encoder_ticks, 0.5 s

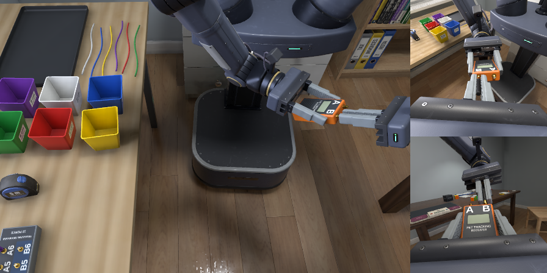R joints 0 71 9 122 133 79 -28, 437 86 187, 57 82 6, 82 -57 0, 60. L joints 2 53 -9 73 29 91 33, 475 112 214, -48 -69 -55, -75 64 -14, 8. Torso joints 538. Camera 882 -180 733, -55 0 -83, -3 100 2
2050,2855,2156,3440,3565,2946,1731,60,2068,2656,1949,2876,2378,3086,2420,8,538

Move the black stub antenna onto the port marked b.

2049,2852,2157,3440,3567,2943,1732,50,2159,2653,2109,2880,2278,3049,1777,0,537
